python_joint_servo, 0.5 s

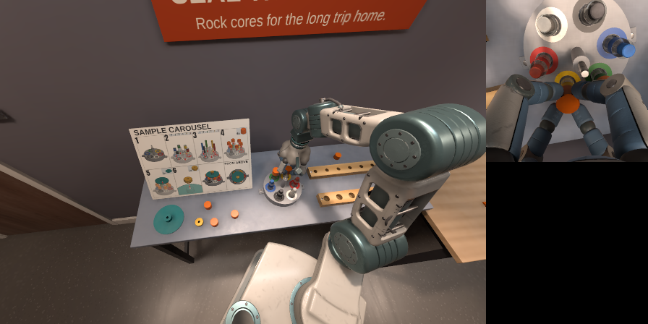R joints -1 -48 11 120 0 49 -20, 442 243 91, 0 0 -100, 37 93 0, 22, tips 0 -19 156, 21 0 157, 0 22 157, -20 0 157. Torso joints 553. Base. Head 31 55. Camera 2 200 714, 49 29 -82, 51 -86 0
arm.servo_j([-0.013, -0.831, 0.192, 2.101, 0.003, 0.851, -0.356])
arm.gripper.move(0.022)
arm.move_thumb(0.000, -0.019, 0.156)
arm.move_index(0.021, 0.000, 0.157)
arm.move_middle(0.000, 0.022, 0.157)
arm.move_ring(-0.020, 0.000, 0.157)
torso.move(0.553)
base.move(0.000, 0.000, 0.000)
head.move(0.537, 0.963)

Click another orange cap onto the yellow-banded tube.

arm.servo_j([-0.012, -0.829, 0.227, 2.113, 0.002, 0.804, -0.357])
arm.gripper.move(0.007)
arm.move_thumb(0.000, 0.004, 0.144)
arm.move_index(-0.013, 0.001, 0.134)
arm.move_middle(0.000, -0.013, 0.134)
arm.move_ring(0.015, 0.001, 0.133)
